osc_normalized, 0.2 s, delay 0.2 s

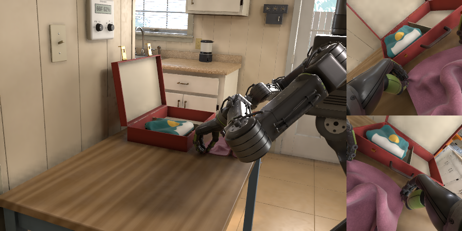R 378 -99 16, 4 10 -99, 99 -11 3, 0, tips 16 47 120, 20 56 124, 4 58 124, -13 54 122, -28 56 109. L 407 97 16, 4 -10 -99, -99 10 -5, 1, tips 16 -42 122, 21 -57 124, 4 -58 124, -12 -55 121, -27 -57 109. Base. Camera 99 1202 461, 36 -89 -27, -92 -39 4

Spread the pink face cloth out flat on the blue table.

[0.002, 0.000, 0.015, 0.000, 0.000, 0.000, 1.00, 0.000, 0.000, 0.000, -0.001, -0.010, -0.005, 0.000, 0.000, 0.000, 0.000, 0.000, 0.000, 0.000, 0.000, 0.000, -0.006, -0.003, 0.012, 0.000, 0.000, 0.000, 1.00, 0.000, 0.000, 0.000, 0.000, 0.000, 0.000, 0.000, 0.000, 0.000, 0.000, 0.000, 0.000, 0.000, 0.000, 0.000, 0.000, 0.000, 0.000]
